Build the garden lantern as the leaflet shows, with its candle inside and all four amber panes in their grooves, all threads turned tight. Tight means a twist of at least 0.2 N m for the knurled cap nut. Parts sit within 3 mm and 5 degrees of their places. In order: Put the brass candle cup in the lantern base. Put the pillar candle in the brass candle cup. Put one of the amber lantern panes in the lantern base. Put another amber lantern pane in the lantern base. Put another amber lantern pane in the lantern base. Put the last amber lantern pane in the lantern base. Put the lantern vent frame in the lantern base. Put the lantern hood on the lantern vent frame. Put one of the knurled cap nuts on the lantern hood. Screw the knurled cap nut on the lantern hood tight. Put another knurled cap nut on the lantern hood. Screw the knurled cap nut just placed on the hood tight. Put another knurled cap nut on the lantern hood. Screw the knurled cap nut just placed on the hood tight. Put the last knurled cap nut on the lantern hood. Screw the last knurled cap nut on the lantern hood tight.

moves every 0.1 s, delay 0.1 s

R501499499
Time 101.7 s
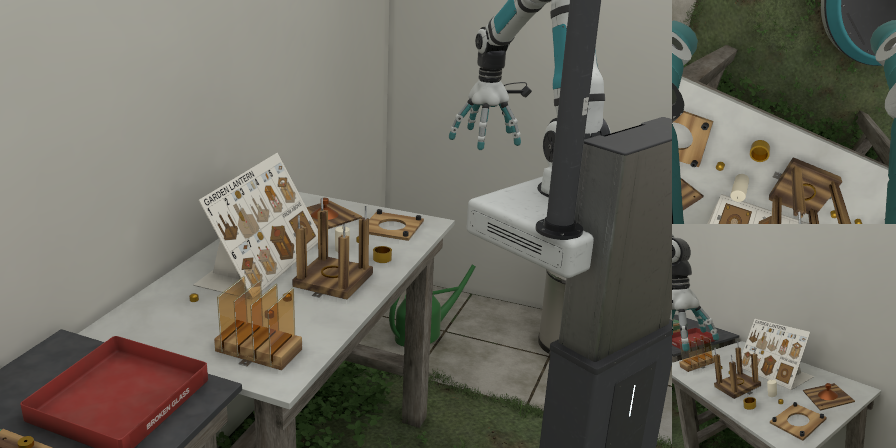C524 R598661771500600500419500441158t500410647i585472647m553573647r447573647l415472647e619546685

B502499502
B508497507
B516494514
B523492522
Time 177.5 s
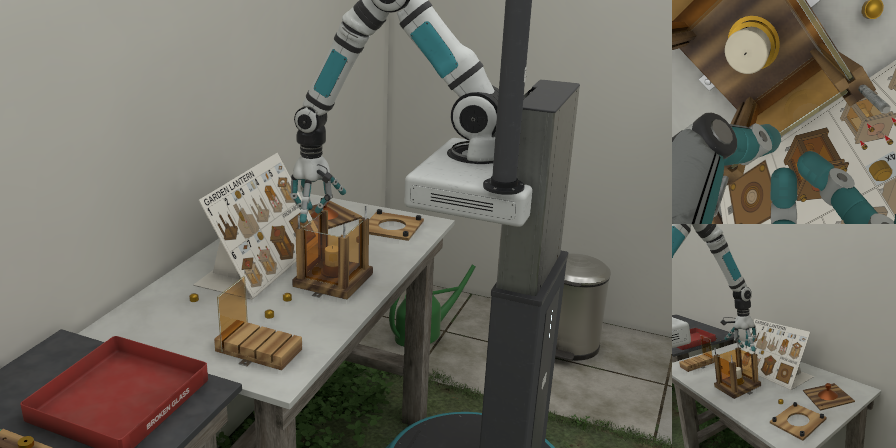C524 R481706761499600499412500547019t500482646i612464630m510514647r490514647l388463630e535560740

R480484461
R478496456500499500500
R478502454
R478503454
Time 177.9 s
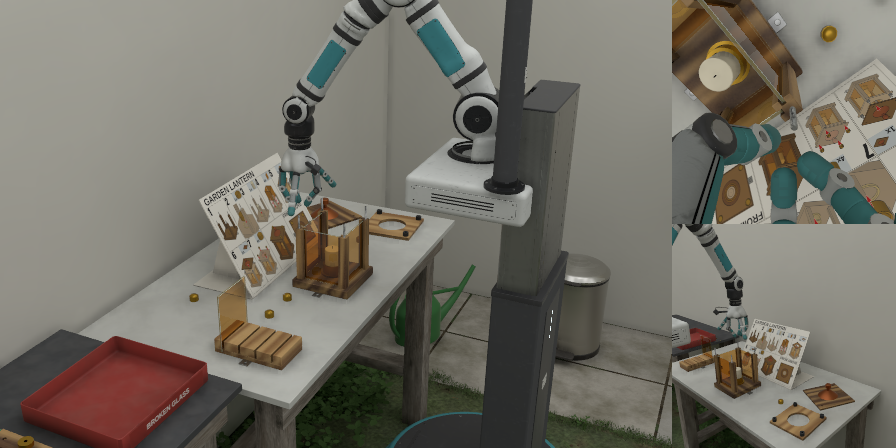C524 R473699746500600500411500546019t500482646i613463629m510514647r490514647l388463629e536557731

R478503455
R478503455
R478503454500500500500
R478504454
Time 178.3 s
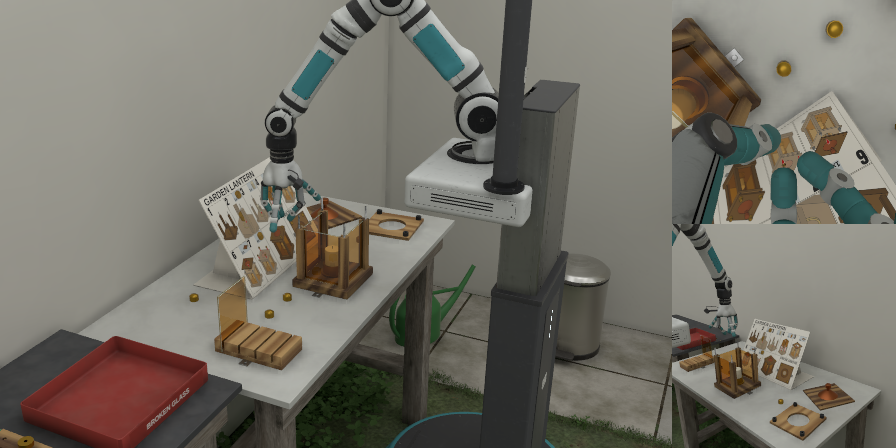C524 R463700726500600500411500546019t500482646i613463629m510514647r490514647l388463629e530560722

R478504455
R478503455499499501500
R478503455
R478503454
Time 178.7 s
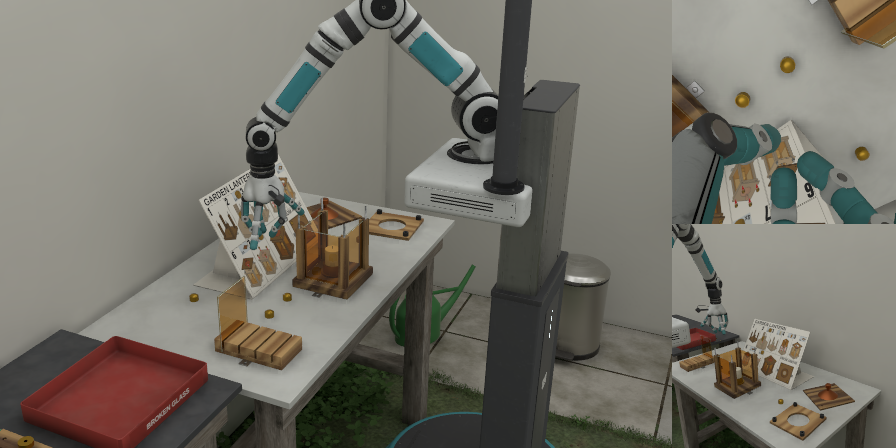C524 R452702706500600500411500546019t500482646i613463629m510514647r490514647l388463629e523566713

R478503454
R478503455
R479506457
R481510461
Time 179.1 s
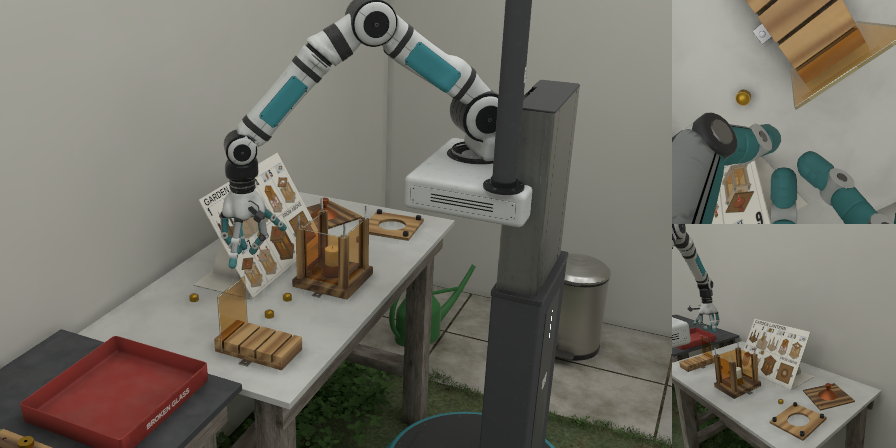C524 R442704686500600500411500545019t500482646i613463629m510514647r490514647l388463629e517574703

R487515472
R493519485
R498513495
hold
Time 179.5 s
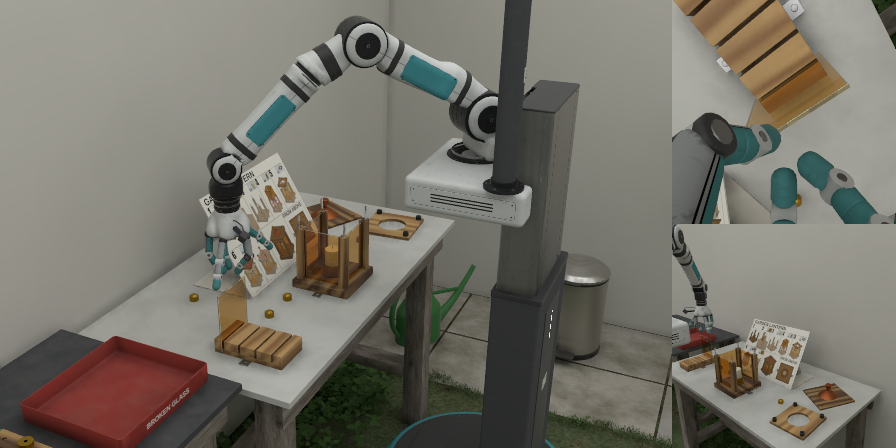C524 R436711673500600500411500545019t500482646i613463629m510514647r490514647l388463629e512584697

hold
R502499501500499500500
hold
R501505500
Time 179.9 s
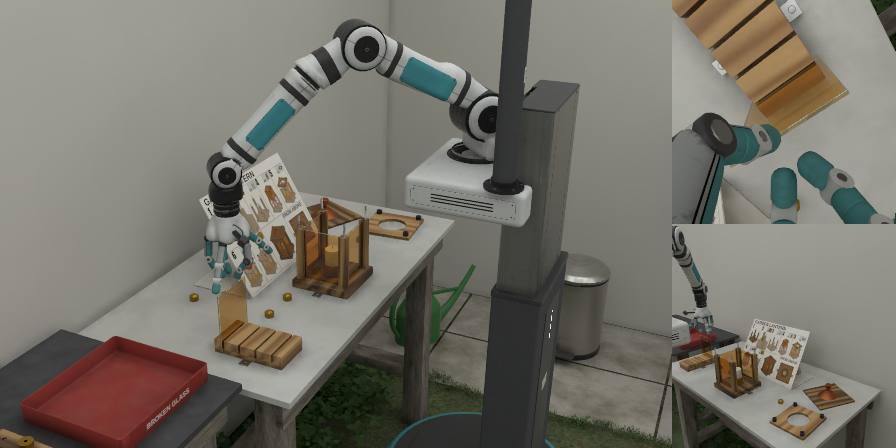C524 R435712673500600500411500545019t500482646i613463629m510514647r490514647l388463629e511585697

R501516500
R502524501
R501524501
R501518501
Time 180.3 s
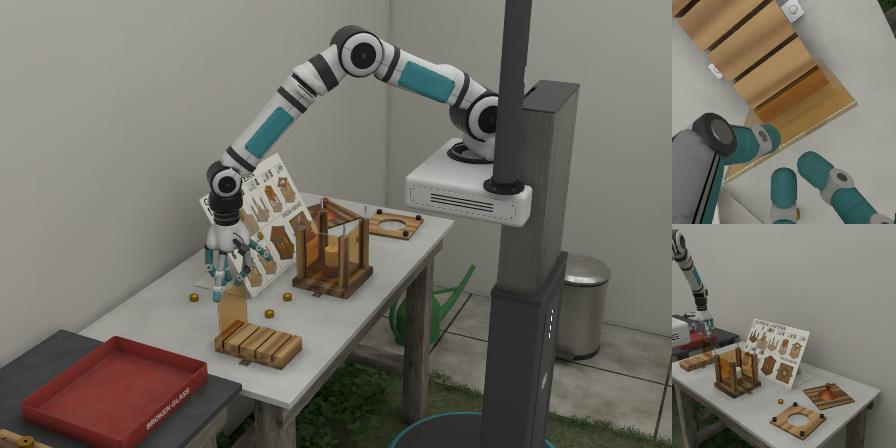C524 R435719673500600500410500545019t500482646i613463629m510514647r490514647l388463629e509589696

R502508500
hold
hold
R501499501
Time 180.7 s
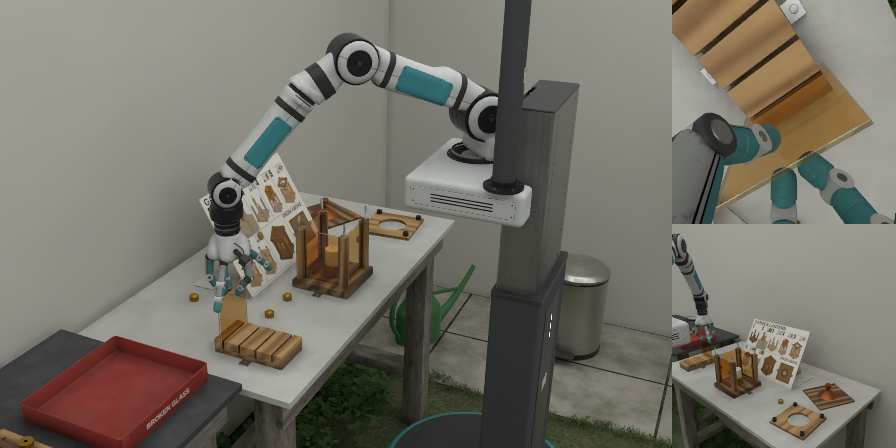C524 R435724673500600500410500545019t500482646i613463629m510514647r490514647l388463629e508592695

hold
hold
R501499501
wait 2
Rt500501500m499499500r501499500
Rt500504500m497496500r503496500
hold
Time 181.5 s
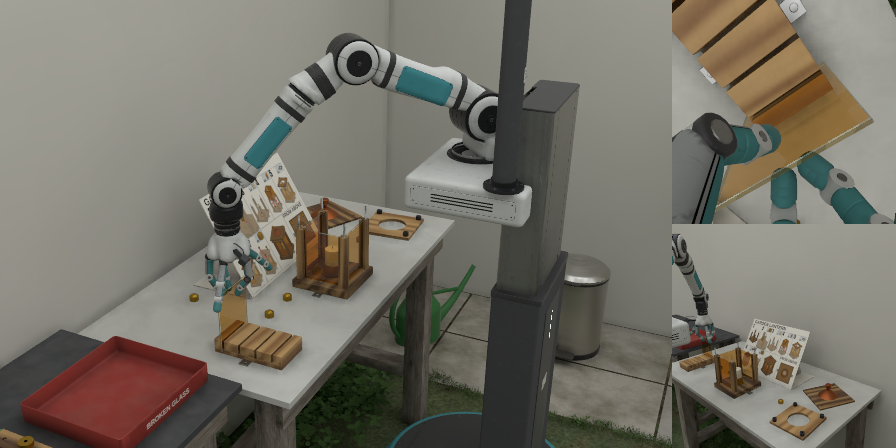C524 R435724673500600500410500545018t500483646i613463629m510514647r490514647l388463629e508592696

Rt500504500m496495500r503496500
Rt500504501m496495500r503496500
Rt500504500m496495499r503496500
Rt500505500m495494501r504495499
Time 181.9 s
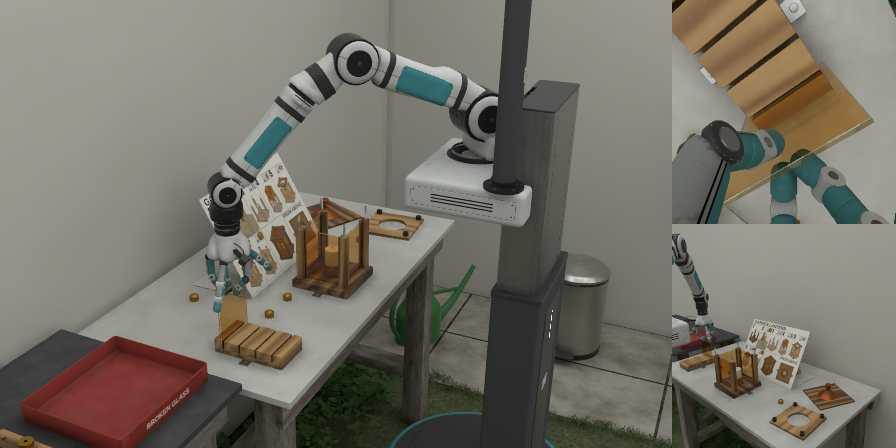C524 R435724673500600500410500545008t500487647i613463629m507509648r493510647l388463629e508592696

Rt500506500m495494501r505494502
Rt500503498m495495499r505495500
Rt500509494i498501502m493492491r507493493l504501504
Rt500514489i495502505m490487486r510488486l506502505
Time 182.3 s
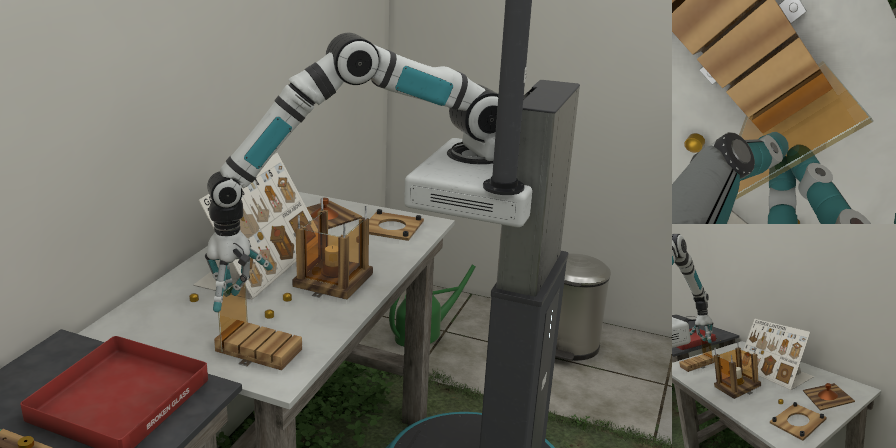C524 R435723673500600500410500545004t500491648i613463629m506507651r493508652l388463629e508592696

Rt500517489i494502505m489487486r511488485
Rt500516490i494502505m489486488r511487487l506502505
Ri494502505l506502505
Ri494502505l506502505
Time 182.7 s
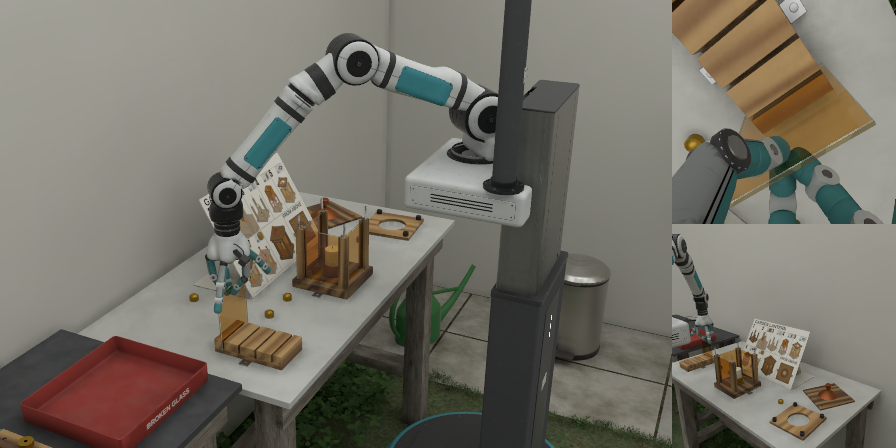C524 R435724673500600500410500545001t500493645i607466635m505507648r494507648l394465634e508592696

Ri494502505r511486490l506502504
Ri496501503l506502504
Rl505502503
Rl506502504
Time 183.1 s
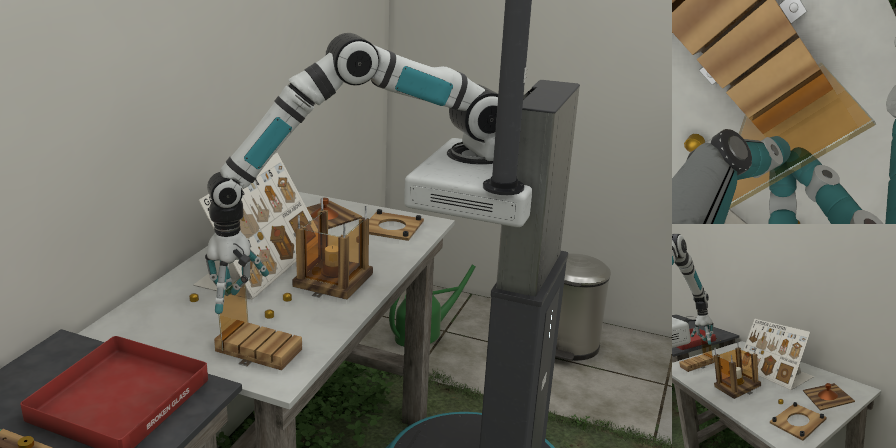C524 R435724673500600500410500545001t500493645i601467639m506507648r494507648l401468640e508592696

hold
R502497500
hold
hold
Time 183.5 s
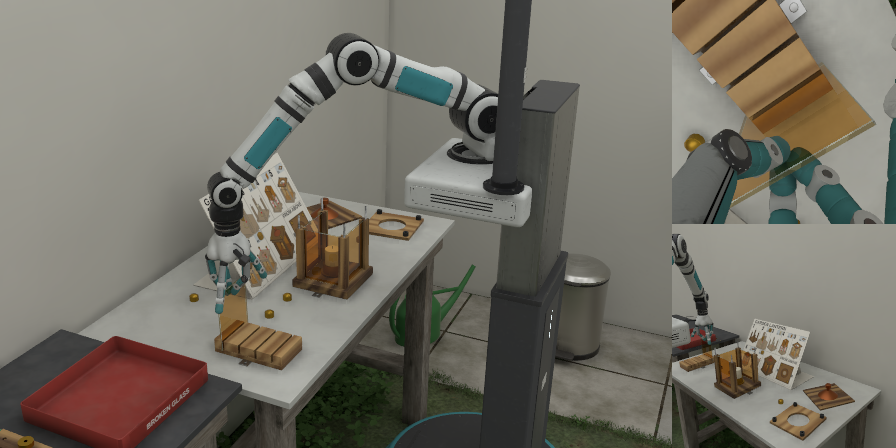C524 R435724673500600500410500545001t500493645i600467640m506507648r494507648l406469643e508592696

hold
R501485500
R502471501500499500500i499500500m489484488r510487490l499500499
R505459506500497500500
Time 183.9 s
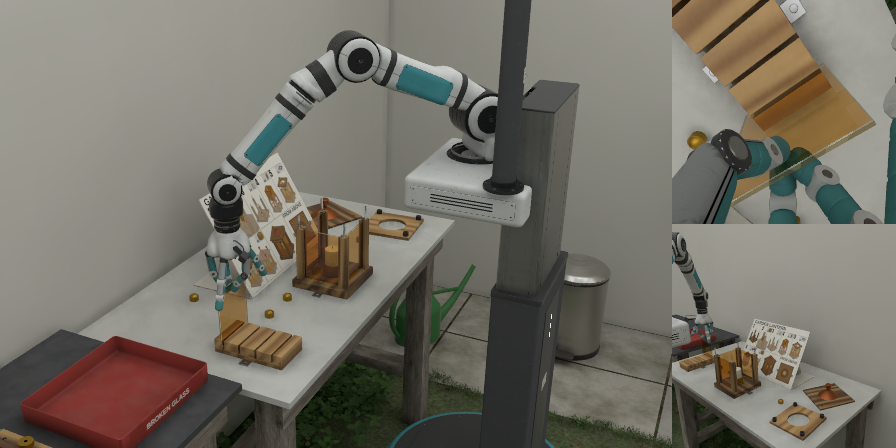C524 R435720673500600500410500544001t500493645i600467640m506507648r494507648l407470644e508591696

R510455513500494500500
R517460523500489500500i496501502l502500501
R524468532500485500500i494502503m488484488l503501501
R527472537500483500500
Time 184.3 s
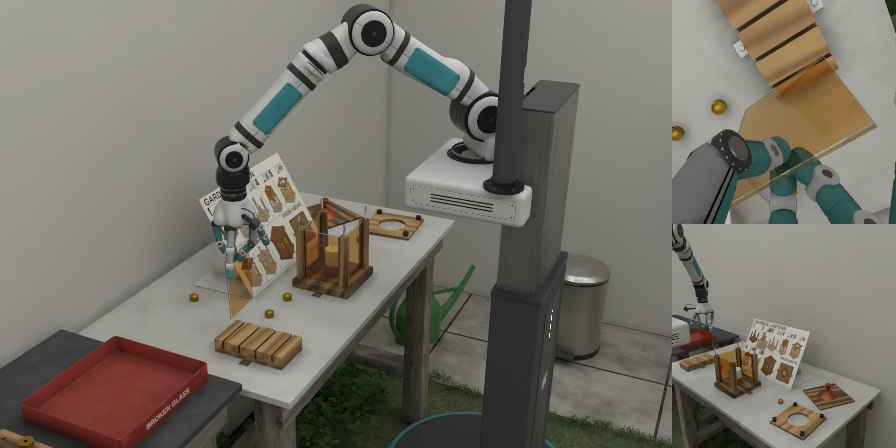C524 R440703680500600500405500533001t500493645i597468641m506507648r494507648l407470643e516577700

R527472538500482500500i495502503l502501501
R527473537501481499500i495502502l502501501
R527473537501482499500
R527473537500482499500
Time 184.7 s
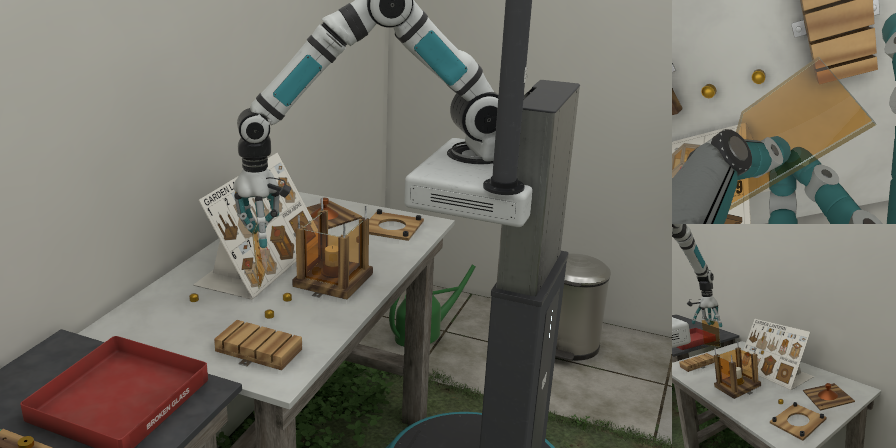C524 R452692696499600500400499506001t500493645i590471644m505507648r494507648l410471645e527563709

R527473538500482499500
R528473538501482500500r510488491
R527473537501482500500
R527472537501482500500
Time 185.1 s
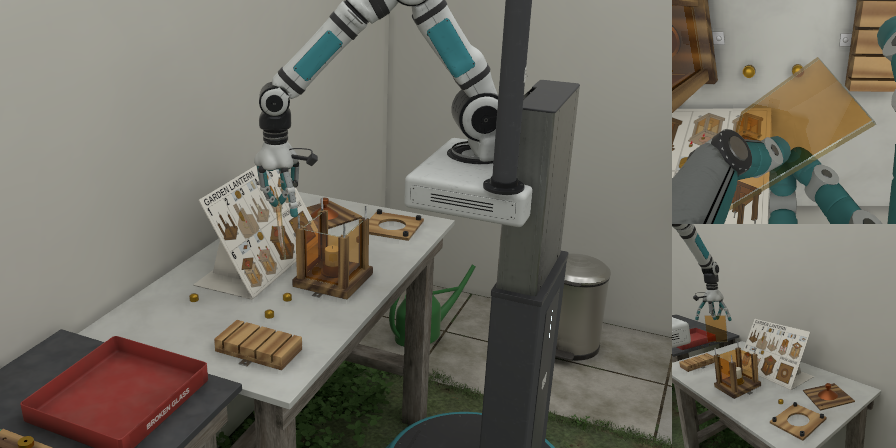C524 R463681712499600500402499479001t500493645i589471645m505507648r494507648l411471645e540553716

R527473537501482499500
R527475538500482499500
R527478538500482499500
R527486537501482500500
